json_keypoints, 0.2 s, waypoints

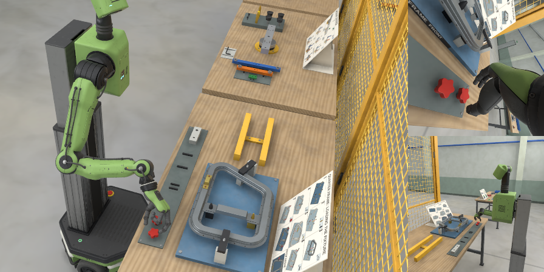R 445 -460 47, -9 -52 -85, 98 -21 2, 55, tips 15 12 125, 24 82 126, 6 82 125, -10 40 66. Base. Camera 824 -1492 1403, -17 76 -63, 96 28 8
{"arm": {"points": [456.2, -397.4, 149.1, 408.4, -451.9, 46.4, 482.1, -467.4, 47.9], "thumb": [14.9, 11.8, 124.6], "index": [23.7, 82.0, 125.5], "middle": [6.2, 82.3, 125.4], "ring": [-9.7, 39.9, 66.3]}, "base": [0.0, 0.0, 0.000]}

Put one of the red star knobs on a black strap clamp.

{"arm": {"points": [456.8, -398.9, 132.7, 408.2, -452.2, 29.6, 482.1, -467.1, 30.0], "thumb": [14.8, 11.6, 124.6], "index": [23.7, 82.2, 125.5], "middle": [6.2, 82.0, 125.4], "ring": [-9.7, 39.9, 66.6]}}
